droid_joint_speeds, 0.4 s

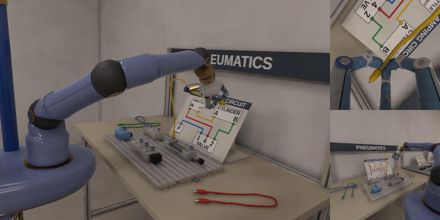R joints 70 63 94 80 -53 52 -13, 681 -154 277, 66 31 -68, 64 24 73, 3, tips 0 -13 133, 7 5 132, -5 5 133. Torso joints 526. Base. Camera 5 -887 461, 49 84 -23, 87 -50 6

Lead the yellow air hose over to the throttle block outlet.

[-0.36, -0.36, -0.08, -0.05, -0.35, 0.24, -0.35, 1.00, 0.000, 0.005, -0.005, -0.008, -0.005, -0.008, 0.008, -0.003, -0.008, -0.002, 0.000, 0.000, 0.000]
